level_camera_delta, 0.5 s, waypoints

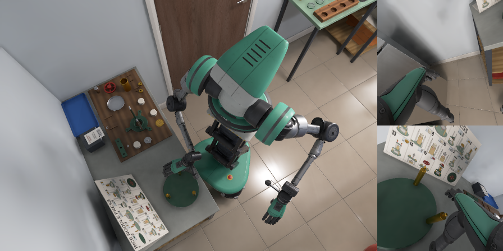R -141 1529 341, -1 100 1, -97 -1 -26, 96, tips 15 -36 106, 21 129 107, 4 130 109, -12 127 107, -31 123 86. L 357 1490 119, 1 100 1, 51 -1 86, 96, tips 15 12 123, 21 -106 124, 4 -106 125, -13 -107 122, -28 -104 102. Base. Camera 1609, -5 92 39, 100 5 0

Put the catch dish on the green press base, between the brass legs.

R460469520500489499500t500505504i500496504m500496503r500500500l501499501 L500500500 B500500500
